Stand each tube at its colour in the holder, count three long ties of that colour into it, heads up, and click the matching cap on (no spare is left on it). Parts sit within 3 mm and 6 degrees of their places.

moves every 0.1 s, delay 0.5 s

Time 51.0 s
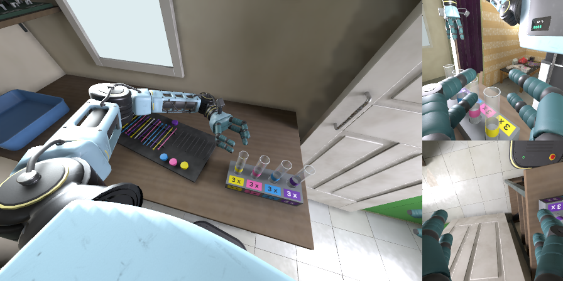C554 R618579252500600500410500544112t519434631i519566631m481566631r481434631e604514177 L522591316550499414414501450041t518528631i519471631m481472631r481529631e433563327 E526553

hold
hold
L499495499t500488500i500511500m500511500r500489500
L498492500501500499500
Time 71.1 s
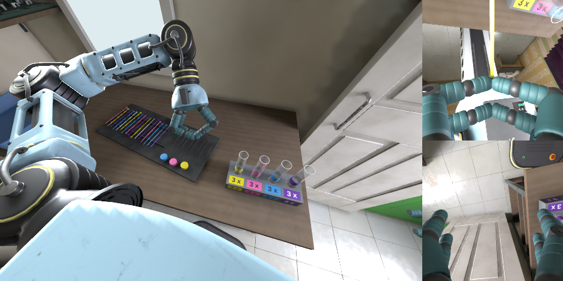C554 R618579252500600500410500544112t519434631i519566631m481566631r481434631e604514177 L495570302516573433598482504000t519506609i519493610m481494608r481505608e412548319 E526553

L546501493479493504500
L528511500486495502500
L513512502
L504508501497498500500
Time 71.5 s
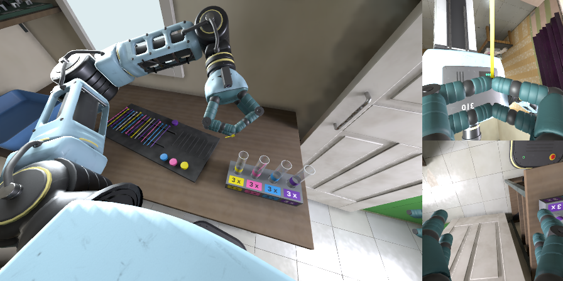C554 R618579252500600500410500544112t519434631i519566631m481566631r481434631e604514177 L516556293520552417598490518000t519506609i519493610m481494608r481505608e429546327 E526553

L500504500
hold
hold
hold
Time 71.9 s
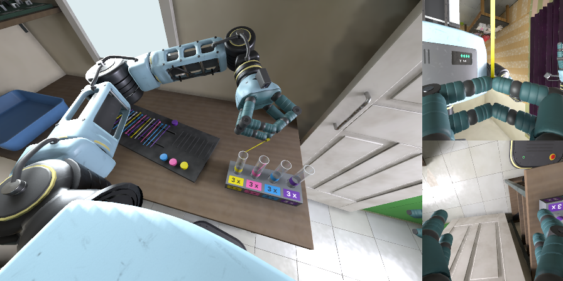C554 R618579252500600500410500544112t519434631i519566631m481566631r481434631e603514177 L531554290524534409597499525000t519506609i519493610m481494608r481505608e442549330 E526553

hold
hold
L498500500
L497500500
hold
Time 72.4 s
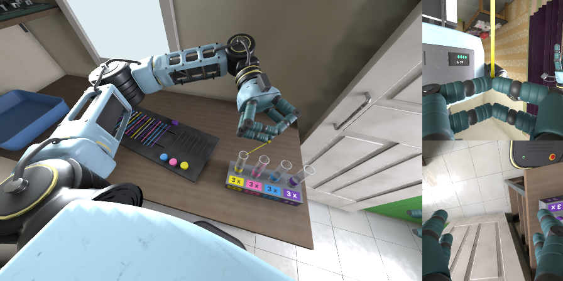C554 R618579252500600500410500544112t519434631i519566631m481566631r481434631e603514177 L532556290525532409596500526000t519506609i519493610m481494608r481505608e443551330 E526553

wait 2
L499503500
L499507502
L499517506
L497526510
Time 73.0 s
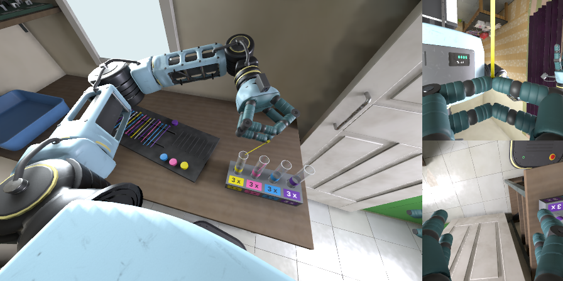C554 R618579252500600500410500544112t519434631i519566631m481566631r481434631e603514177 L531556291525532409596500526000t519506609i519493610m481494608r481505608e443551330 E526553

L496533514501501500500
L494536517
L494535521500500501500e499511499
L494534523500500502500e501510499
L495535521500500503500e503509499
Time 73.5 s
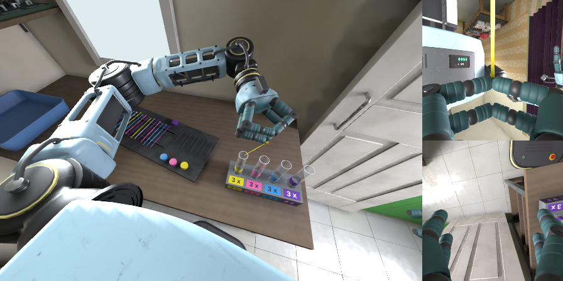C554 R618579252500600500410500544112t519434631i519566631m481566631r481434631e603514177 L531559291525532409596500526000t519506609i519493610m481494608r481505608e442552330 E526553

L496538517500500503500
L497540513500500503500
L498539510500500504500
L499531506500500503500t500496498i500510491
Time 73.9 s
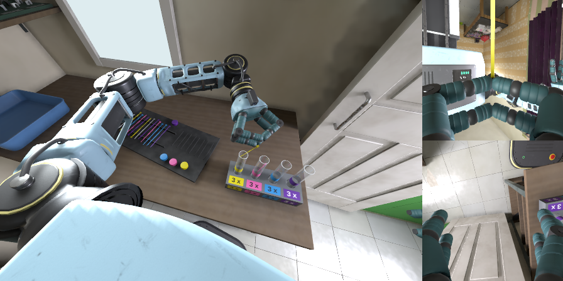C554 R618579252500600500410500544112t519434631i519566631m481566631r481434631e603514177 L530570297524532409597500526000t519506609i519493610m481494608r481505608e442557330 E526553

L499521503500500502500
L499511501
hold
hold
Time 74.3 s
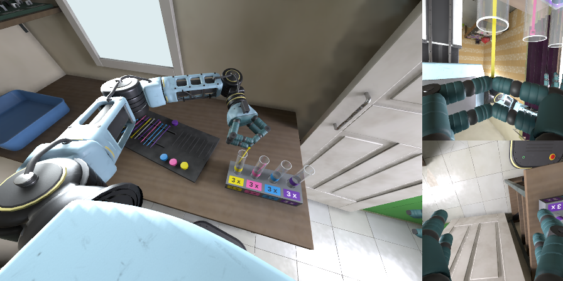C554 R618579252500600500410500544112t519434631i519566631m481566631r481434631e603514177 L529583304523532408597503526000t519506609i519493610m481494608r481505608e444561329 E526553

hold
L499498500t500496497i500507494m500505496r500495496
L499497500t500499499i500502498m500502499r500498499
L498495500t500501500i500499500m500499500r500501500
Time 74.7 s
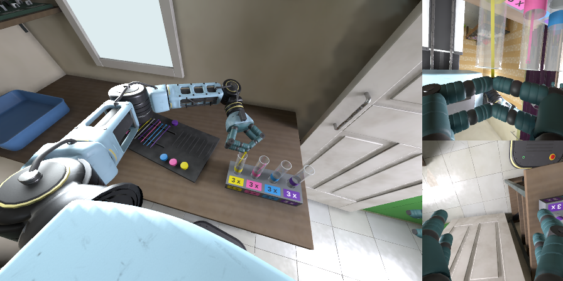C554 R618579252500600500410500544112t519434631i519566631m481566631r481434631e603514177 L529592306522532408596506526000t519507610i519494609m481494608r481505608e445564329 E526553

L496493500501500500500t500504500i500497500m500497500r500503500
L481492504506501498500t500508500i500492500m500492500r500508500
L464494510512502496500
L445501516518503494500r500506500
